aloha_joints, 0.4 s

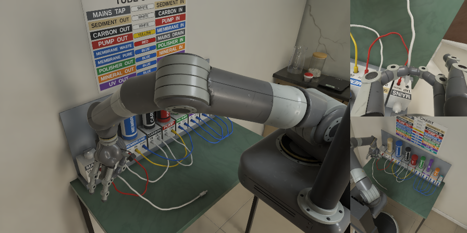R joints -73 64 -50 92 -107 -60 88, 531 371 1004, 4 -2 -100, -35 94 -3, 0, tips 0 -11 158, 30 95 176, 0 7 160, -30 94 176. Torso joints 970. Base. Camera -139 623 1715, 65 -53 -55, -63 -78 0
[-1.273, 1.124, -0.865, 1.602, -1.860, -1.046, 1.531, 0.00, 0.000, -0.011, 0.158, 0.030, 0.095, 0.176, 0.000, 0.007, 0.160, -0.030, 0.094, 0.176, 0.970, 0.000, 0.000, 0.000]

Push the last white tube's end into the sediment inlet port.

[-1.134, 1.281, -0.862, 1.456, -1.824, -1.009, 1.676, 0.00, 0.000, 0.005, 0.147, 0.030, 0.095, 0.176, 0.000, -0.018, 0.142, -0.030, 0.095, 0.177, 0.970, 0.000, 0.000, 0.000]
